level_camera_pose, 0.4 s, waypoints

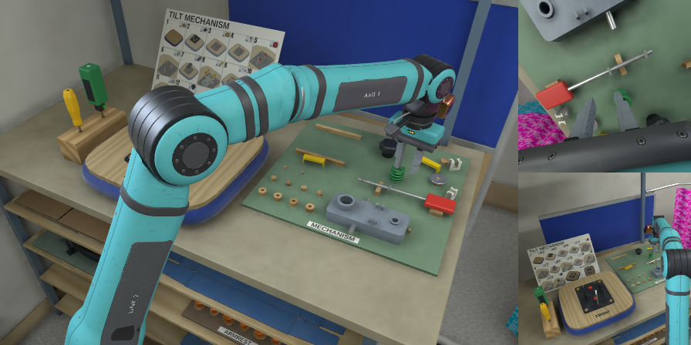R 338 651 832, 0 100 0, -76 0 65, 29. Base. Camera 739, -1 63 78, 100 1 0
R585663458500600500424500565029 B500500500

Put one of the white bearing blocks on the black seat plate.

R612667449500600500426500568029
